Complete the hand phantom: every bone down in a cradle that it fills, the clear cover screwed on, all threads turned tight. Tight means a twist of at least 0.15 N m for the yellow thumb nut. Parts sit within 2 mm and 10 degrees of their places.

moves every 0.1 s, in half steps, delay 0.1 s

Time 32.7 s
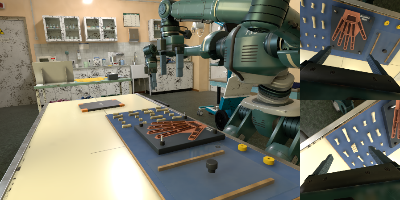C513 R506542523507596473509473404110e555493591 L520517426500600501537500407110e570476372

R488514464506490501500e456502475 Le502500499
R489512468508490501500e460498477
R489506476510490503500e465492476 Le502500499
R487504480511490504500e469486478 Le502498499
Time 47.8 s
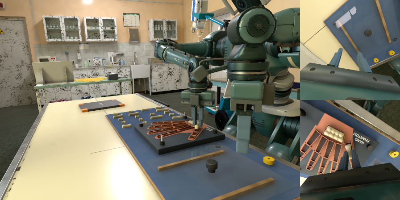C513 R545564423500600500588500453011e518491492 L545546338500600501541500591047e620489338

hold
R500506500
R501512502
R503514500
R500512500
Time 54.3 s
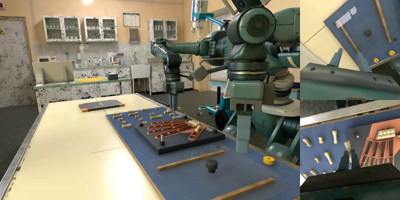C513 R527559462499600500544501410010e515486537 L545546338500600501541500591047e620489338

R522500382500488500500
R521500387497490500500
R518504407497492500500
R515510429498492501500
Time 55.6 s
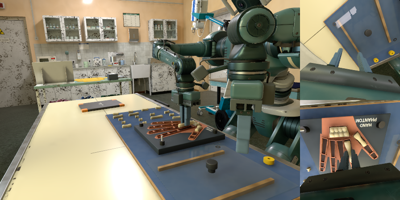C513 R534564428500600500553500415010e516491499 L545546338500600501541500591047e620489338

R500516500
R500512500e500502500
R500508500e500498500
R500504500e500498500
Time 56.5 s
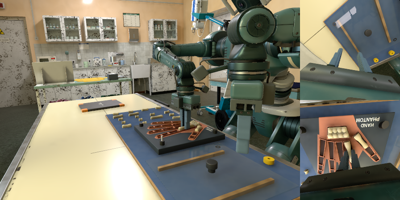C513 R534567428500600500553500415010e516492499 L545546338500600501541500591047e620489338

hold
hold
R500496500
R500490503
R496478511
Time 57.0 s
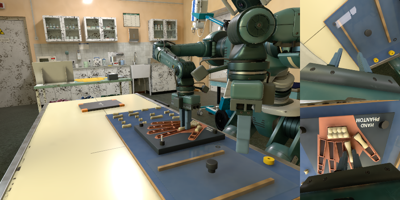C513 R534567428500600500553500415016e516492499 L545546338500600501541500591047e620489338

R490464523
R481464544500502500508
R469474568500504500500
R457488587499506498500e488484594
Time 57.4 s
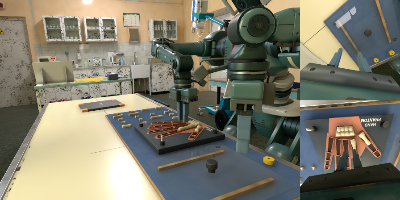C513 R532560433500600500553500415021e514489505 L545546338500600501541499591047e620489338

R453496597500506500500
R452500603500506500500
R452502606500506500500
R450504604500506500500
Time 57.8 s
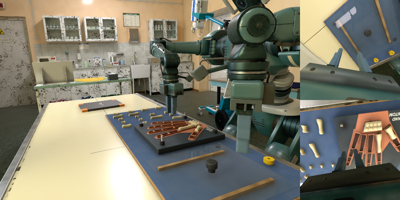C513 R522559454500600499549500413024e513487528 L545546338500600501541500591047e620489338

R451510601502506499500e524500596
R456520592502506499500e526502583
R464528576
R475534556501502502500
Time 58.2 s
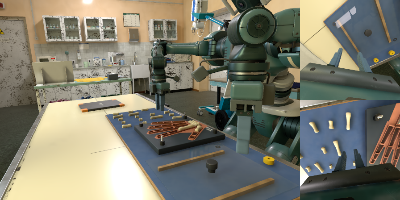C513 R511561476500600499545499411024e518487549 L545546338500600501541499591047e621489338

R482536533
R492528516
R496516505500502500500
R500506500
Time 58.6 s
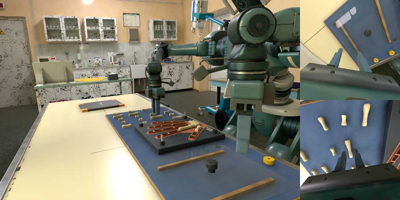C513 R507568484500600499544500410024e521490556 L545546338500600501541500591047e621489338

hold
hold
R500500500
hold
R500508500
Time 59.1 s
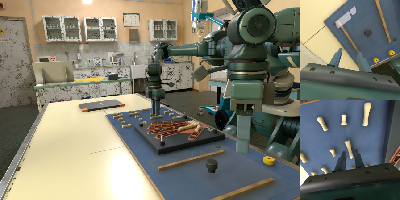C513 R507569484500600499543499410024e521491556 L545546338500600501541500591047e620489338

R500516500500500500497
R500518500
R500514500500502500496
R500508500
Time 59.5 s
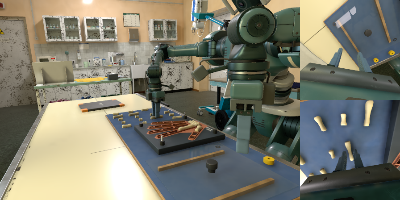C513 R507572484500600499543499410018e521492555 L545546338500600501541500591047e620489338

R500504500500500500490
hold
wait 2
R500498500
R502492499
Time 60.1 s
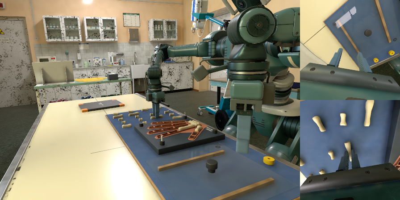C513 R507573484500600499543499410010e520493555 L545546338500600501541500591047e620489338

R502482493
R509460478
R519442458e489472471
R533444431502502499500e478468444
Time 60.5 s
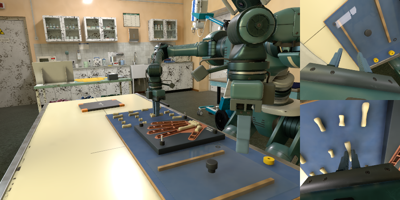C513 R508568482500600499543499410010e520491554 L545546338500600501541500591047e620489338

R545458409502504499500
R550476396500504500500
R552494389500504500500
R554500388500504500500e486500384
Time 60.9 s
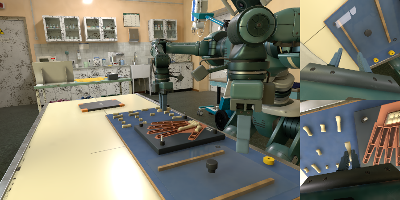C513 R518558461500600500541500409010e514487531 L545546338500600501541500591047e620490338

R552500392e495502386
R544504408498502501500e502506406
R533512428e507512425
R521518454499502498500e507510450
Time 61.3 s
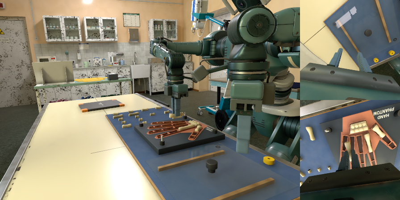C513 R528559441500600500539501408010e513487513 L545546338500600501541500591047e620489338

R510522477e503514478
R502516493e501508492
R502510499498500501500e500502497
Re500500500
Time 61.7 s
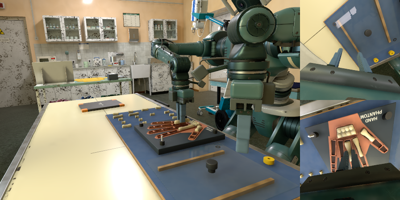C513 R531563435500600500538500407010e514489506 L545545338500600501541500591047e620489338

hold
R498500501
hold
R500502500
R500508500
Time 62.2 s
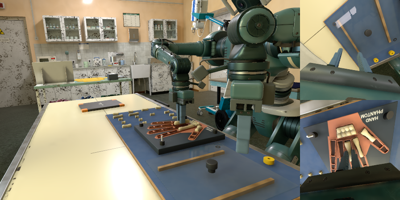C513 R531563435500600500538500407010e514490506 L545546338500600501541500591047e620489338

R501514502
R501514502
R502512499
R499508498
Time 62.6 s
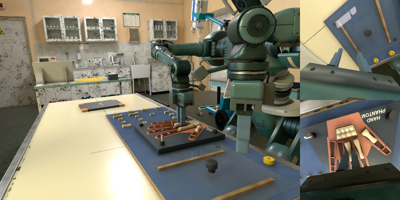C513 R531566435500600500538500407010e514491506 L545546338500600501541500591047e620489338

R500504500
R500502500
hold
hold
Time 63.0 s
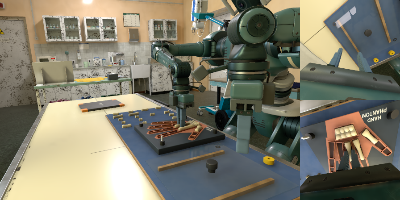C513 R531567435500600500538500407010e514492506 L545546338500600501541500591047e620489338

hold
R500500500500500500506
hold
hold
hold
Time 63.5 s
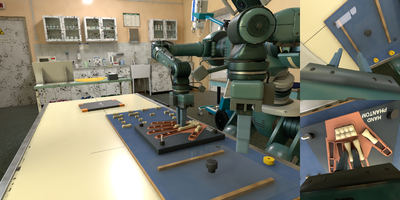C513 R531567435500600500538500407016e514492506 L545546338500600501541500591047e620489338

R498496501
R498490501
R494478509
R486464521500498500500
R470462537500496500507
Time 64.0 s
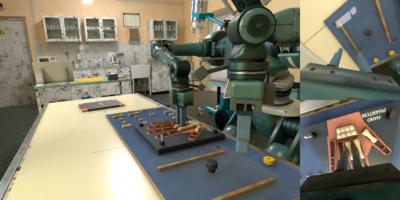C513 R531565435500600500538500407016e514490507 L545546338500600501541500591047e620489338

R453474557500496500500
R442488573500494500500
R435496583500492500500e500492584
R430500590502492499500
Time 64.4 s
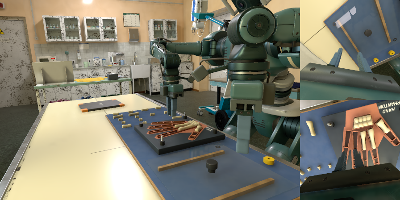C513 R521559447500600499541499409023e513487521 L545546338500600501541499591047e620489338

R430500590502494499500
R430502590500494500500
R428500588500492500500
R428500588501492502500e521498564
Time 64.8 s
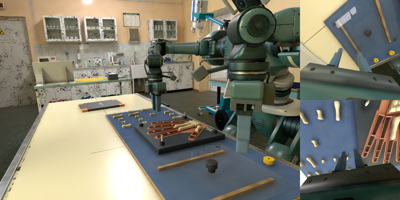C513 R504559469500600499547499412023e516488544 L545546338500600501541499591047e621489338

R428500588501494502500e523498560
R430504590500494500500e522502553
R431510589500492500500
R438518578500492500500
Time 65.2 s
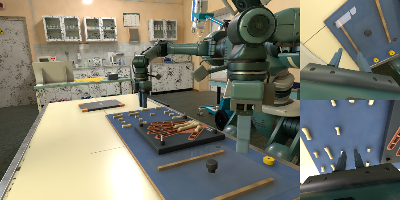C513 R490559486500600499551499414023e520488554 L545546338500600501541499591047e621489338

R446530565501494502500
R460536547
R477534527500498500500
R490526513
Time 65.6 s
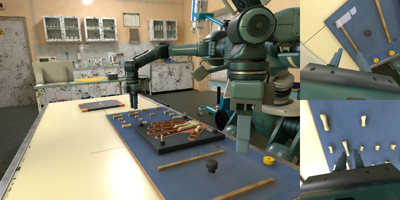C513 R478565500500600499555499416023e523491559 L545546338500600501541500591047e621489338

R495514504
R500506500
hold
hold
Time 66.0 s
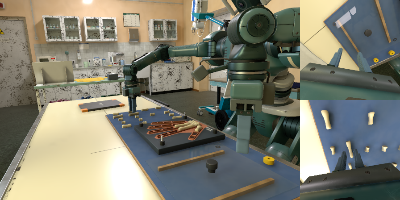C513 R477569502500600499555499416023e522493559 L545546338500600501541500591047e621489338

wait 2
R500508500
R500516500501500502497
R499518498
R499514498
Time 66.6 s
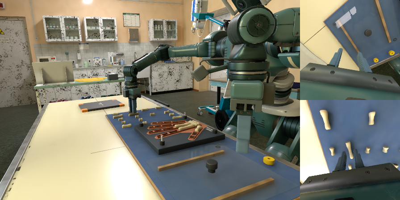C513 R477570502500600499555499416020e522493559 L545546338500600501541500591047e620489338

R500508500
R501504502500500500488
hold
hold
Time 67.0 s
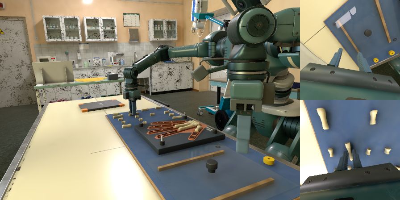C513 R477572502500600499555500416011e522494558 L545546338500600501541500591047e620489338

hold
hold
R502492499
R504482495
R514460482500502500500e500478500 Le500502500
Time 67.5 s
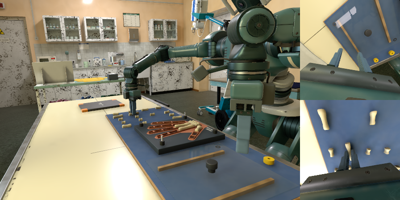C513 R477571502500600499555500416009e522494558 L545546338500600501541500591047e620489338

R528444467500506500500e500472500
R548444444500510500500e496476491
R564458425499512498500e488478474
R573476413500514497500
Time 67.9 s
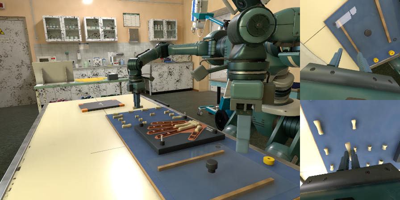C513 R485560492499600499550500414009e522489558 L545546338500600501541500591047e620489338

R579490409502516499500
R581500408500516500500
R581502408500516500500
R581500408499518498500e478494424
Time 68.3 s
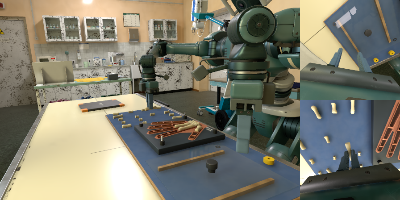C513 R502559473500600500540500408009e517487547 L545545338500600501541500591047e620490338

R581500408499518498500e482492419
R579502409500516500500e486498411
R576502411500516500500e492500409
R564504425498514501500
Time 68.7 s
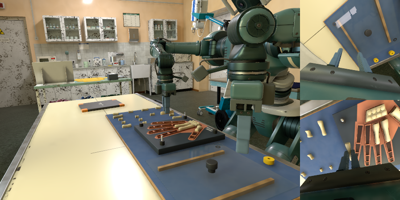C513 R522559450500600500527501404009e513486523 L545546338500600501541500591047e620490338

R549510441497510500500
R528518464499506498500
R512522483
R506516495
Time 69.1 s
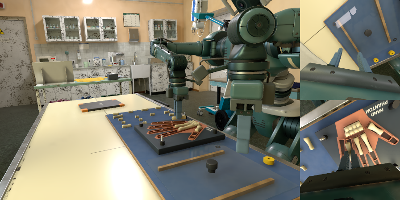C513 R529562442500600500521500402009e513489513 L545546338500600501541500591047e620490338

R502510499
hold
hold
hold
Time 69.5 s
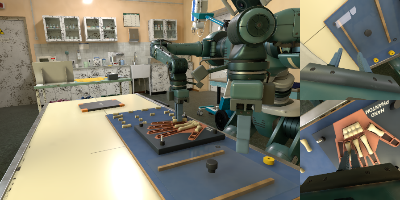C513 R530563442500600500522500402009e513490513 L545546338500600501541500591047e620490338

R500506500
R500514500
R500516500
R500512500
R500508500
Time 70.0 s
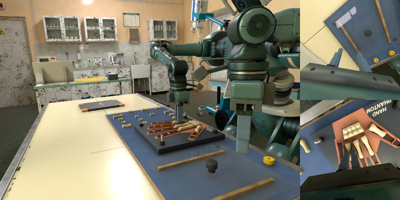C513 R530566441500600500522500402009e513491513 L545546338500600501541500591047e620490338

R500508500
hold
hold
R500500500500500500506
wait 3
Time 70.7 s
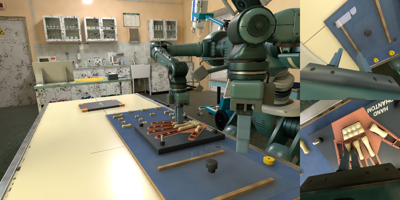C513 R530567441500600500522500402009e513492512 L545546338500600501541500591047e620490338

hold
hold
hold
R498494501
R495484504
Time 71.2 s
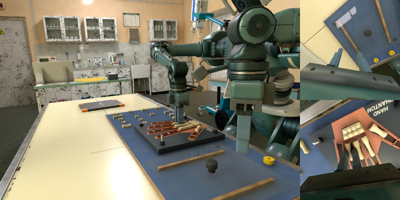C513 R530567441500600500522500402015e513492512 L545546338500600501541500591047e620490338

R487470512
R472460523500496500508
R449468538500492500500
R429482553500490500500e500488560
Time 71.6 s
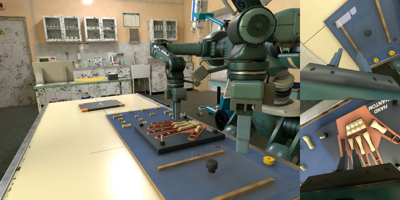C513 R526561444500600500523500403018e513489517 L545546338500600501541500591047e620490338

R417492562500490500500e503488568
R411498568500488500500
R408502571500488500500
R407500569500488500500
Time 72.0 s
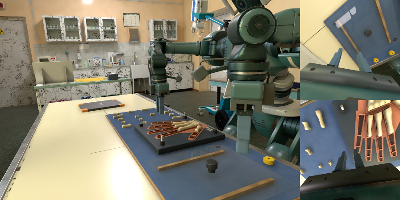C513 R506559459500600499532499405023e514487535 L545546338500600501541499591047e621490338

R408500571501488502500
R408500571501488502500e508500534
R407500569500486500500
R407500569500486500500
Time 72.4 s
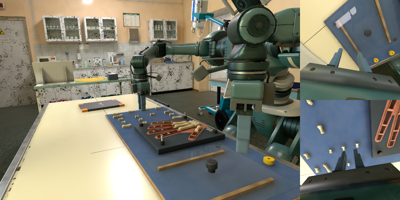C513 R486559474500600499540499409023e516488543 L545545338500600501541500591047e621490338

R410506570501488502500
R412512566501488502500
R423526557500490500500
R439534545500492500500
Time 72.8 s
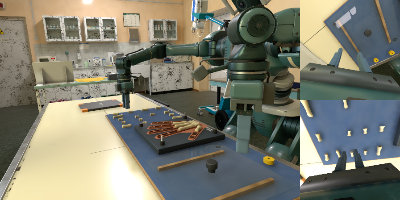C513 R468560487501600499548499412023e516491544 L545546338500600501541500591047e621490338

R460536530501494502500e496514485
R478532514500496503500
R491520504
R498510501
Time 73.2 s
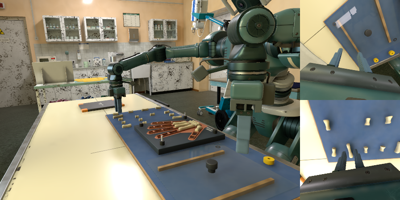C513 R459567494501600499552499414023e515495541 L545546338500600501541500591047e621490338

R500504500
hold
hold
hold
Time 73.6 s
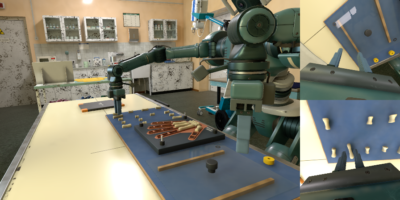C513 R458569495500600499552499414023e515495541 L545546338500600501541500591047e621490338

hold
R500508500
R500518500500498500497
R502518499
R500512497500500500495
R500508500
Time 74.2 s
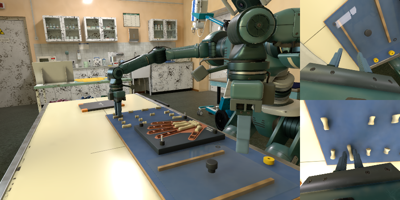C513 R458572494500600499552499415017e515497540 L545546338500600501541500591047e620490338

R500504500500500500491
R500502500
hold
hold
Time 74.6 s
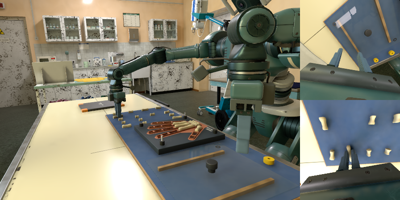C513 R458573494500600499552499415009e515497540 L545546338500600501541500591047e620490338

R500500500500500500497
R502494499
R505482496500496500500
R517460490500482500500
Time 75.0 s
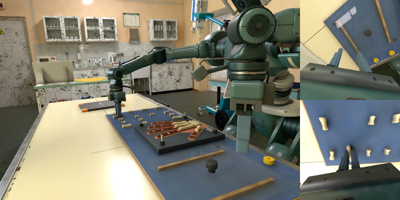C513 R459572494500600499553499415009e515497540 L545546338500600501541500591047e620490338

R532444479500466500500
R554444465500444500500e506466521 Le500502500
R571456452500422500500e506472518
R585476444502410499500e503482508
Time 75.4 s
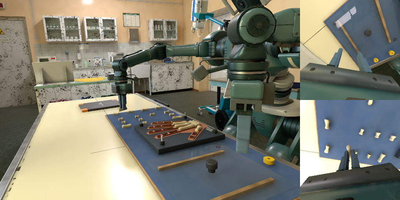C513 R468561488500600499578499437009e516492544 L545546338500600501541499591047e620490338

R592492439502404499500e501492502
R595498440500400500500e498496494
R595502440500400500500e495496484
R595502437500402500500e493496473
